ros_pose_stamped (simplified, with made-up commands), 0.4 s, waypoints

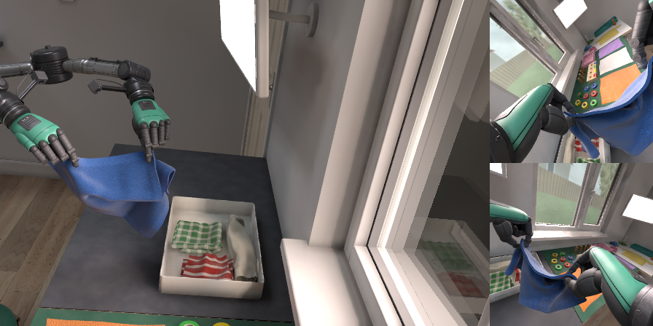R 515 -153 302, 53 8 -84, 63 -71 33, 0, tips 15 39 123, 19 55 124, 7 45 63, -10 43 56, -22 42 51. L 672 -86 301, 17 -27 -95, -39 86 -32, 0, tips 9 -38 123, 17 -53 124, 7 -45 63, -10 -43 56, -22 -42 51. Base. Camera 797 -1096 808, 9 89 -44, 99 -4 13
right_pose: {position: {x: 0.5154, y: -0.1532, z: 0.3016}, orientation: {x: 0.883, y: 0.377, z: 0.269, w: 0.071}}
right_gripper: {position: 0.0000}
right_thumb: {thumb_x: 0.0152, thumb_y: 0.0395, thumb_z: 0.1229}
right_index: {index_x: 0.0188, index_y: 0.0552, index_z: 0.1238}
right_middle: {middle_x: 0.0067, middle_y: 0.0447, middle_z: 0.0628}
right_ring: {ring_x: -0.0103, ring_y: 0.0432, ring_z: 0.0559}
right_little: {little_x: -0.0221, little_y: 0.0418, little_z: 0.0509}
left_pose: {position: {x: 0.6719, y: -0.0861, z: 0.3008}, orientation: {x: -0.213, y: 0.963, z: -0.154, w: 0.054}}
left_gripper: {position: 0.0000}
left_thumb: {thumb_x: 0.0086, thumb_y: -0.0383, thumb_z: 0.1233}
left_index: {index_x: 0.0166, index_y: -0.0528, index_z: 0.1242}
left_middle: {middle_x: 0.0067, middle_y: -0.0448, middle_z: 0.0626}
left_ring: {ring_x: -0.0101, ring_y: -0.0434, ring_z: 0.0558}
left_little: {little_x: -0.0219, little_y: -0.0421, little_z: 0.0510}
base: {forward: 0.0000, left: 0.0000, turn_left: 0.000}

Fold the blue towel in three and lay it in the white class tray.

right_pose: {position: {x: 0.5076, y: -0.1600, z: 0.2392}, orientation: {x: 0.889, y: 0.363, z: 0.263, w: 0.091}}
right_gripper: {position: 0.0002}
right_thumb: {thumb_x: 0.0172, thumb_y: 0.0582, thumb_z: 0.1150}
right_index: {index_x: 0.0196, index_y: 0.0396, index_z: 0.1170}
right_middle: {middle_x: 0.0067, middle_y: 0.0444, middle_z: 0.0629}
right_ring: {ring_x: -0.0104, ring_y: 0.0435, ring_z: 0.0558}
right_little: {little_x: -0.0217, little_y: 0.0418, little_z: 0.0508}
left_pose: {position: {x: 0.6675, y: -0.1051, z: 0.2382}, orientation: {x: -0.181, y: 0.967, z: -0.172, w: 0.056}}
left_thumb: {thumb_x: 0.0171, thumb_y: -0.0597, thumb_z: 0.1151}
left_index: {index_x: 0.0206, index_y: -0.0346, index_z: 0.1156}
left_middle: {middle_x: 0.0066, middle_y: -0.0446, middle_z: 0.0633}
left_ring: {ring_x: -0.0105, ring_y: -0.0431, ring_z: 0.0556}
left_little: {little_x: -0.0212, little_y: -0.0412, little_z: 0.0516}
